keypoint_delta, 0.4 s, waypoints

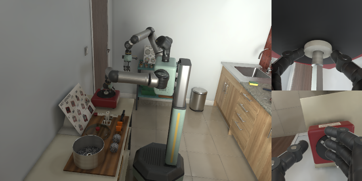R -46 652 1865, 0 100 0, -16 0 -99, 27, tips 0 -23 145, 23 21 147, 0 21 147, -23 21 147. L -252 889 1823, -18 87 45, -94 -1 -34, 43, tips 0 33 145, 23 -86 141, 0 -28 146, -23 -86 140. Base. Camera 1016, 2 43 90, 100 -5 0

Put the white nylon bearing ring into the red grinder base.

R500500500501500505499500496t500500500i500500500m500500500r500500500 L501504499513499506484499495t500495499m500506499r500500500
